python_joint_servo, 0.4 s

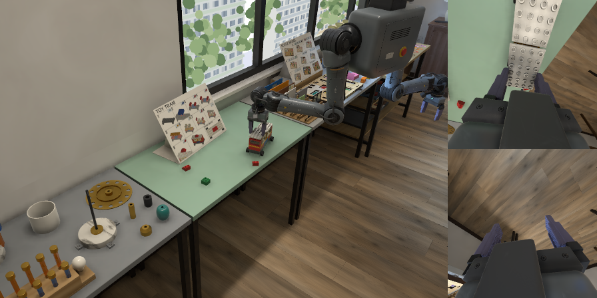R joints -3 -3 96 98 32 -96 -23, -56 -603 77, 0 0 -100, -97 26 0, 94. L joints -7 -12 42 115 -19 -103 -83, 300 419 125, 0 -1 -100, -86 -51 0, 57. Torso joints 562. Base. Camera -943 1493 1080, 69 -48 -54, -57 -82 0
right.servo_j([-0.045, -0.055, 1.673, 1.705, 0.562, -1.669, -0.399])
right.gripper.move(0.094)
left.servo_j([-0.119, -0.213, 0.727, 2.007, -0.338, -1.790, -1.455])
left.gripper.move(0.057)
torso.move(0.562)
base.move(0.000, 0.000, 0.000)

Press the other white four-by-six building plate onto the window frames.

left.servo_j([-0.122, -0.214, 0.723, 2.005, -0.339, -1.785, -1.451])
left.gripper.move(0.047)
